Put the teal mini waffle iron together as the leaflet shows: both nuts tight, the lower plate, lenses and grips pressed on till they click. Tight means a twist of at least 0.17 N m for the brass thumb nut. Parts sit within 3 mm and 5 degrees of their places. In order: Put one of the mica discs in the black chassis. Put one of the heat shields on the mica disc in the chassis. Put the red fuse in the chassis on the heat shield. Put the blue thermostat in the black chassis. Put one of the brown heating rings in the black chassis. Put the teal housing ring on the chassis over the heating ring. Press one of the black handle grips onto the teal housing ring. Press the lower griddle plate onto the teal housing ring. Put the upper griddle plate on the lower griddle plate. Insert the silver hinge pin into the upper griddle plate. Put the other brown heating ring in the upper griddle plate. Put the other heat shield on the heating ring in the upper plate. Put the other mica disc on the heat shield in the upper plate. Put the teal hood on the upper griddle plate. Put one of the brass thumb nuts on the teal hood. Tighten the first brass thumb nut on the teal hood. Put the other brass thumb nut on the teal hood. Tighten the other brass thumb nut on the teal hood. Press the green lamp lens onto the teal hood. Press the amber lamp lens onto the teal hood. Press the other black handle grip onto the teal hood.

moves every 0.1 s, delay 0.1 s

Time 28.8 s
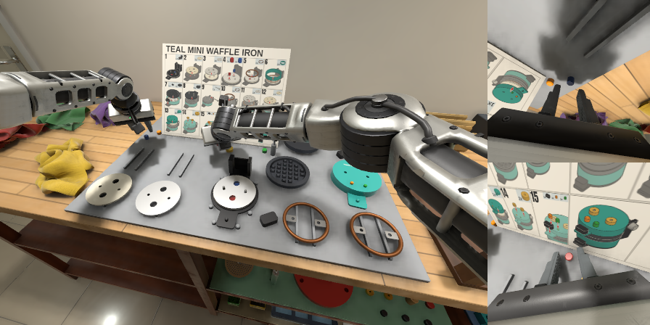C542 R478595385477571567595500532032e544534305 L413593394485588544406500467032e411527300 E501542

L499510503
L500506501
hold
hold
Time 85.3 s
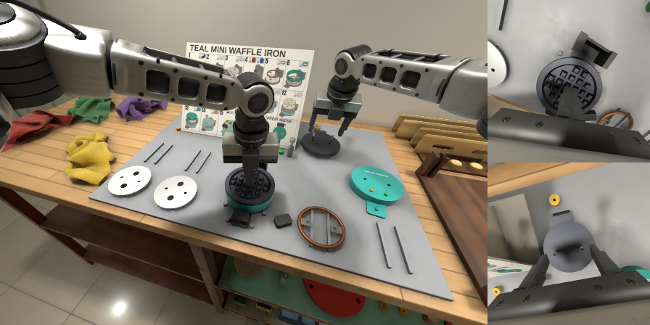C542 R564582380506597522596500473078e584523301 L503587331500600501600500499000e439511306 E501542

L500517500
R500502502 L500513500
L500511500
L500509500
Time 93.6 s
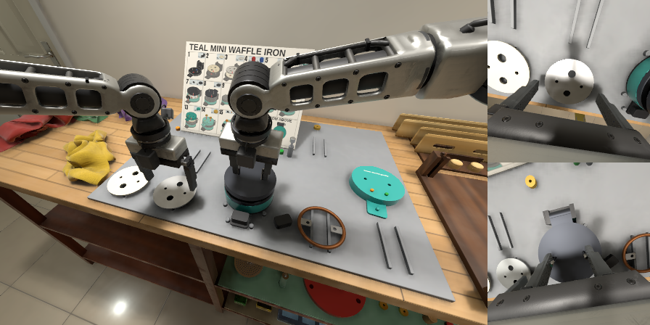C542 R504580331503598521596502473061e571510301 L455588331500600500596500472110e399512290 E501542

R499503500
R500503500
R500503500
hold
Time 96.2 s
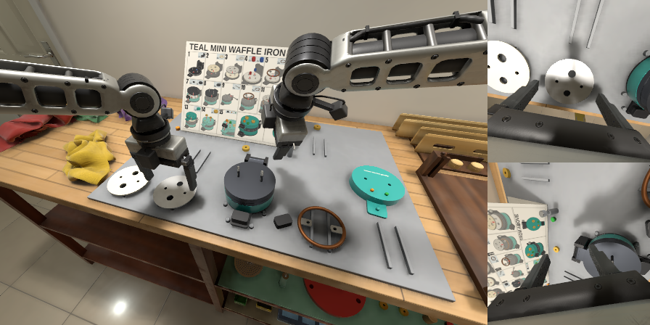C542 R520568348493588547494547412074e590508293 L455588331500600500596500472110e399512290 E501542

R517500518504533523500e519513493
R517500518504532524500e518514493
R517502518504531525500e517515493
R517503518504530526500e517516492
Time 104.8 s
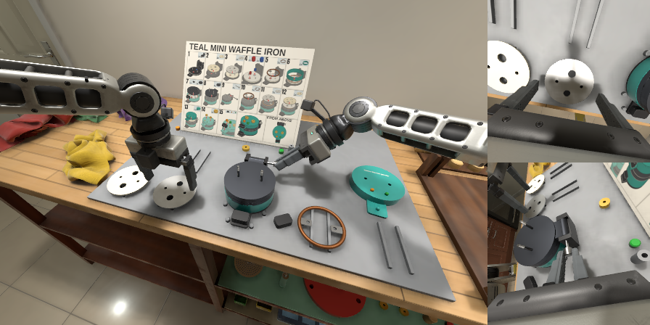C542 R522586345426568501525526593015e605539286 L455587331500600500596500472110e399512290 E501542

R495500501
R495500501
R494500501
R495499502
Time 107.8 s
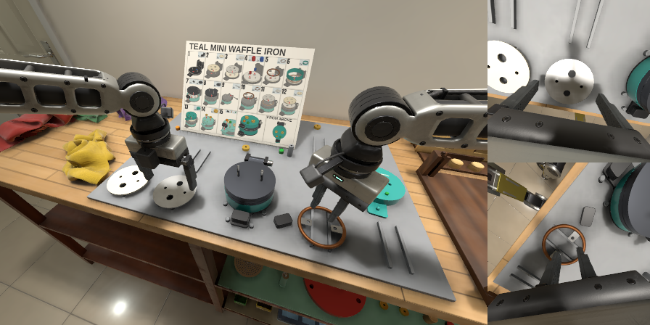C542 R541585307498600501432498573031e610521282 L455587331500600500596500472110e399512290 E501542

R501504498
hold
R500500500500500500500
hold
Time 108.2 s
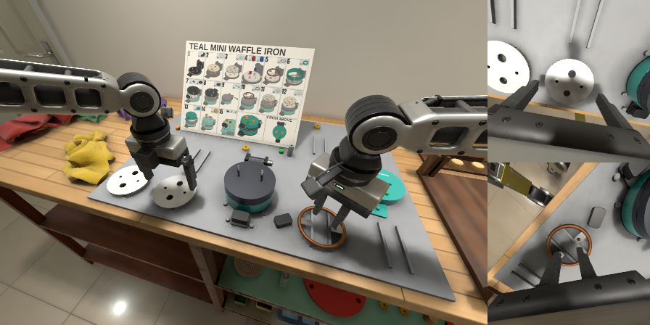C542 R542587306500600500431500572031e609521282 L455587331500600500596500472110e399512290 E501542

R499500500500500500540
R499501500500500500540 L500503500
R500501500500500500540 L500506501
R500502500500500500540 L501511501
R500502500500500500538 L501514501500501500500
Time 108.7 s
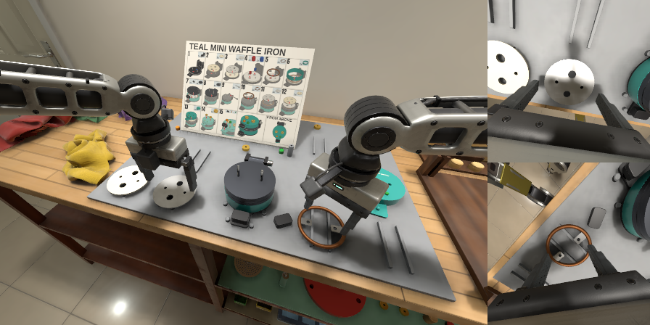C542 R542587306500600500431500572087e609522282 L455589331500600500596500472110e399513291 E501542

R500504500 L501515501
R500505501 L500513500
R500509501 L500509500
R500512500 L500505500
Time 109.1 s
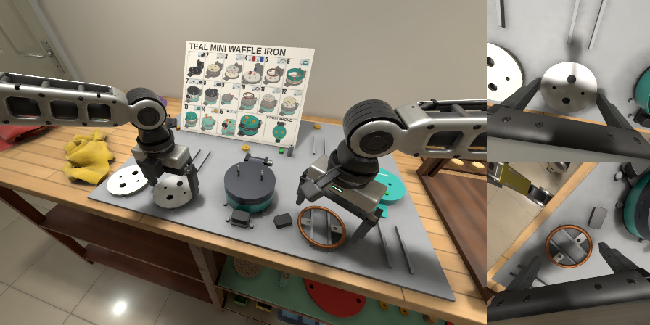C542 R542589306500600500431500572110e609522282 L456594331500600500596500472110e400516292 E501542

R500513500
R500513500
R500509500
R500505500
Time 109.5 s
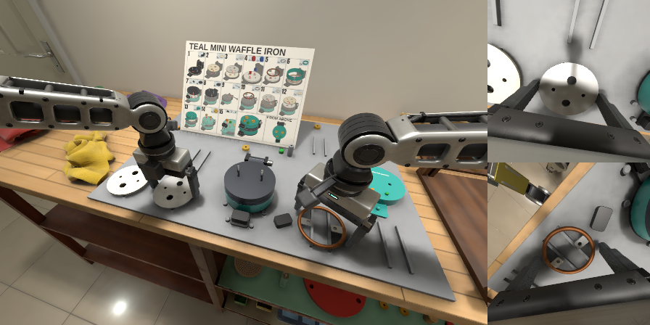C542 R542594306500600500431500572110e609525283 L456596331500600500596500472110e400516292 E501542

hold
hold
R500500500
hold
R500500500500500500488
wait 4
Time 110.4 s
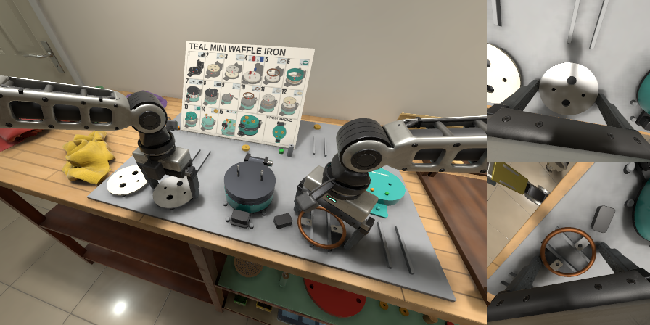C542 R542595306500600500431500572109e609525283 L456596331500600500596500472110e400516292 E501542

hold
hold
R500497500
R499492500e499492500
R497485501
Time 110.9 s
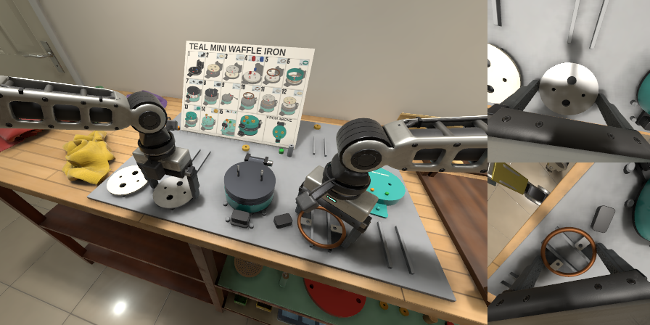C542 R542594306500600500431500572101e609524283 L456596331500600500596500472110e400516292 E501542

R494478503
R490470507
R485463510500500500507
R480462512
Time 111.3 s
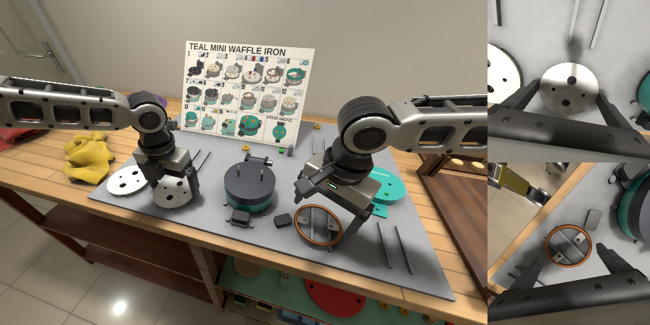C542 R539586307500600500431500572101e607520284 L456596331500600500596500472110e400516292 E501542

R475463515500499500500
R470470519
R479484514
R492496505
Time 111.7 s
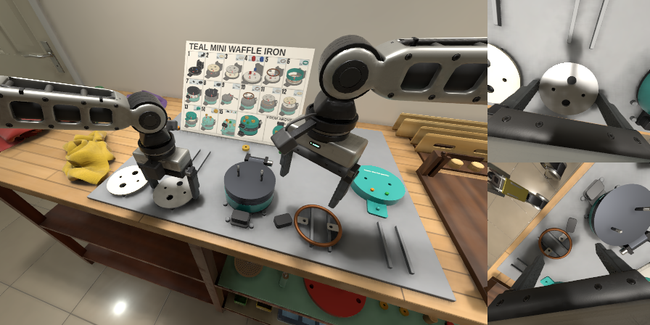C542 R527569315500600500430500571098e595513292 L456596331500600500596500472110e400516292 E501542

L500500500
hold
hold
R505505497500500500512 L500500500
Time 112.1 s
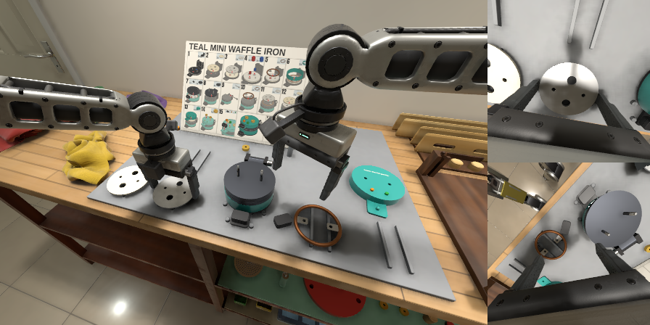C542 R527569315500600500430500571098e595513292 L456596331500600500596500472110e400516292 E501542

R511511493
R519521488
R523528485
R523530485500501500500
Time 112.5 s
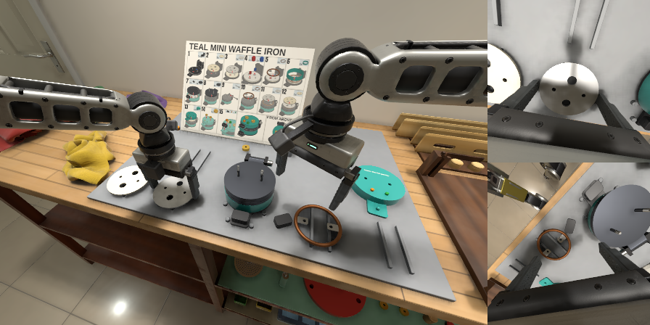C542 R531574312500600500430500571110e600515289 L456596331500600500596500472110e400516292 E501542

R520529487
R513522491
R506513496
R502505499
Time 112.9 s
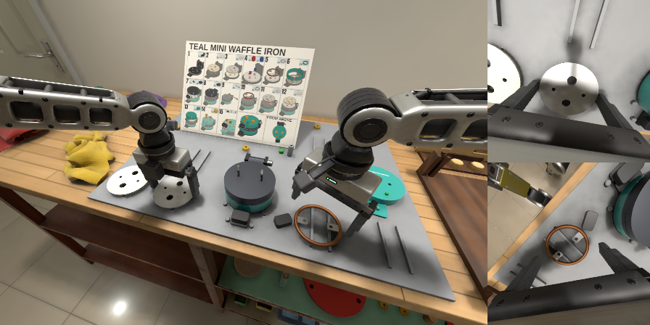C542 R540586307500600500431500572110e608522284 L456596331500600500596500472110e400516292 E501542

hold
R500500500
hold
R500501500
R500503500
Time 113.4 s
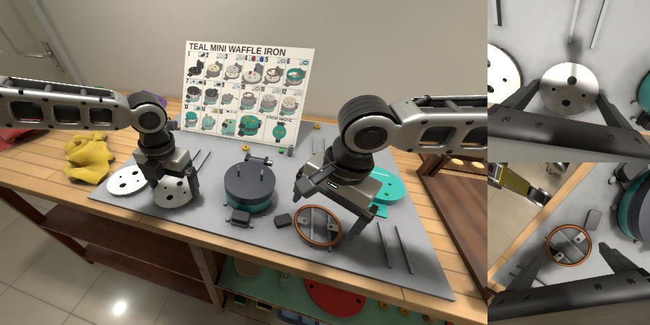C542 R540587307500600500431500572110e608522284 L456596331500600500596500472110e400516292 E501542

R500506500
R500511500
R500514500
R500515500
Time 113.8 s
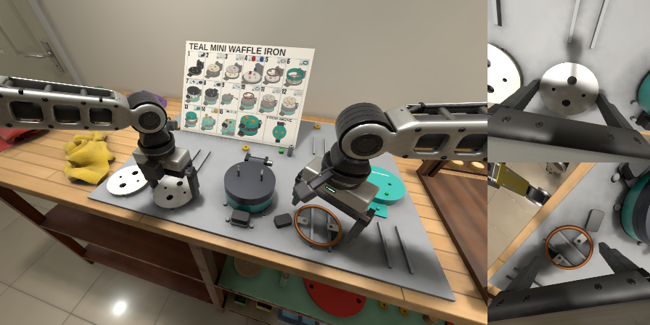C542 R540592307500600500431500572110e608524284 L456596331500600500596500472110e400516292 E501542

R500513500e500502501
R500509500
R499504500
R500502500
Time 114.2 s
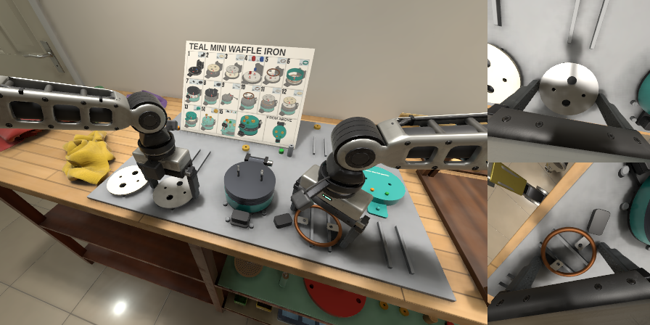C542 R540595307500600500431500572110e607525285 L456596331500600500596500472110e400516292 E501542

hold
hold
hold
R500500500500500500486
hold
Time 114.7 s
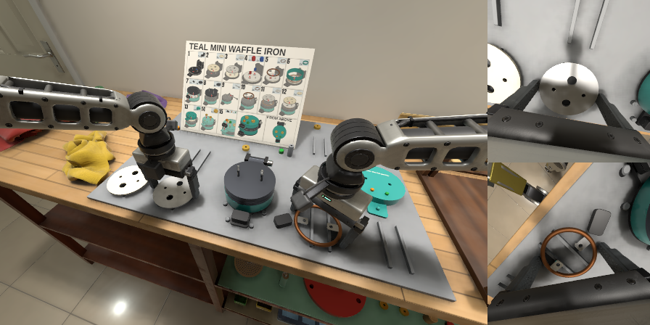C542 R540596307500600500431500572105e607525285 L456596331500600500596500472110e400516292 E501542

hold
hold
R499498500
R499494500
R498486502
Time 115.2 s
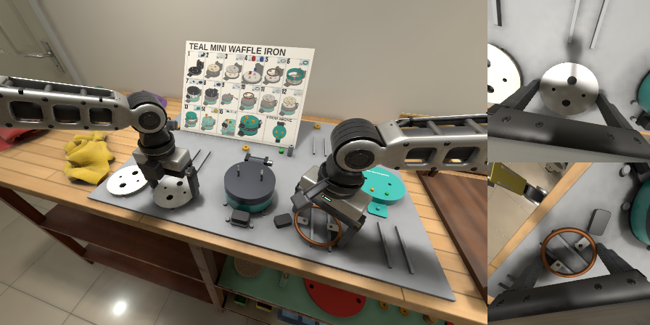C542 R540595307500600500431500572100e607525285 L456596331500600500596500472110e400516292 E501542

R495477503
R490468506
R484460510
R478458514
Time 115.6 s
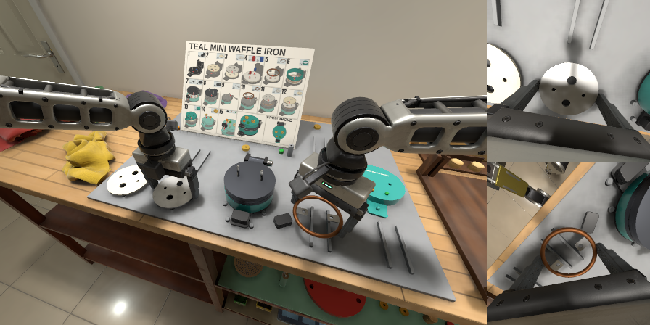C542 R537584309500600500431500572100e604519287 L456596331500600500596500472110e400516292 E501542

R472461518e473478516
R466470522
R461481525
R458492526
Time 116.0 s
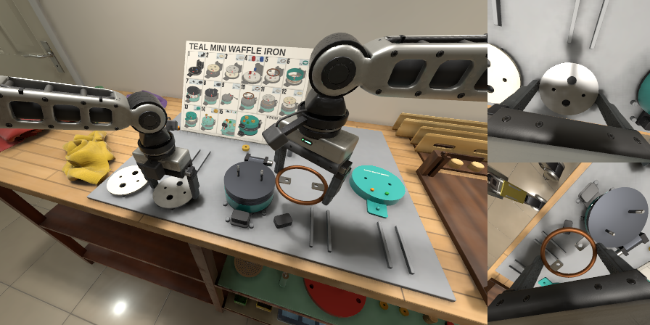C542 R524569317500600500431501572100e590512295 L456596331500600500596500472110e400516292 E501542

R458501526
R463507523
R472510518501499501500
R482511512
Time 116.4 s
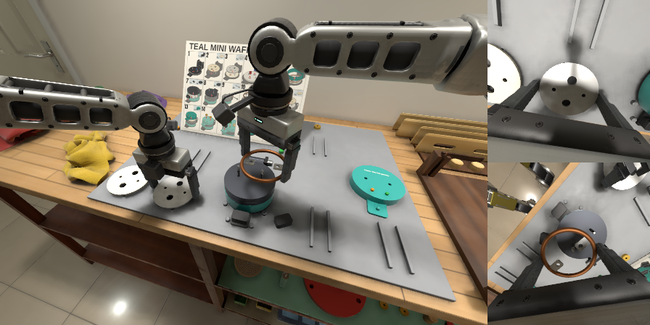C542 R507569327500600499431501572100e573514302 L456596331500600500596500472110e400516292 E501542

R491509507
R497506503
hold
hold
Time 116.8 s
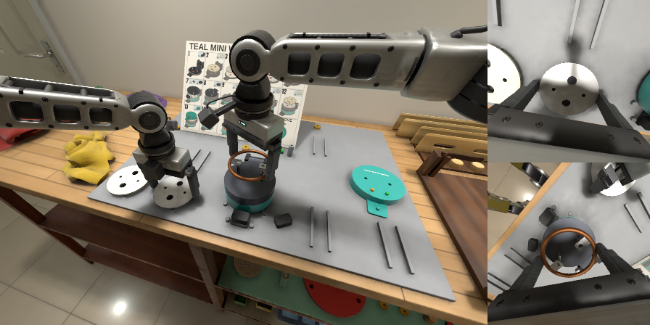C542 R503573330500600500430500571100e571515303 L456596331500600500596500472110e400516292 E501542

hold
R500500500
R499502500500501499500
R499504499e497497500
R500505499
R500504500
